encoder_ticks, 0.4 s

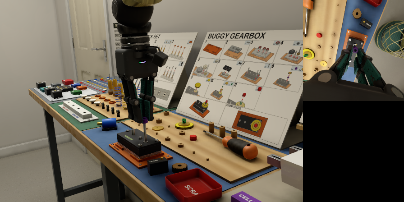R joints 112 31 53 107 -78 -62 -3, 704 -88 101, 0 0 -100, -94 34 0, 15. Torso joints 711. Camera 213 -556 291, 73 64 -24, 65 -76 -6
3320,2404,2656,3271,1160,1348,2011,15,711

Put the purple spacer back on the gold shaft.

3314,2400,2650,3269,1153,1358,2014,10,711
